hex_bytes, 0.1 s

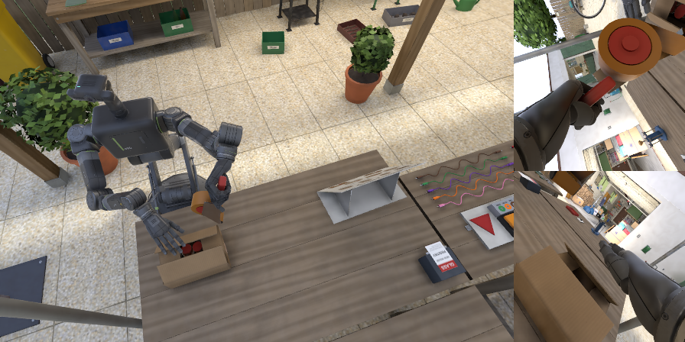R -397 1056 357, 26 93 -26, 65 -37 -66, 30, tips 55 104 74, 27 143 97, 4 153 102, -17 142 101, -40 124 84. L -129 756 360, 44 44 -78, 88 -5 47, 0, tips 22 -67 104, 22 -70 127, 5 -29 84, -9 -26 75, -19 -28 81. Base. Camera 1281, -4 84 54, 100 5 0

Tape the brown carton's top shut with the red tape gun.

86B8008A5800800800B09800800800800800800800800800800800800800800800800800800800800800FFF800800800800800800800800800800800800800800800800800800
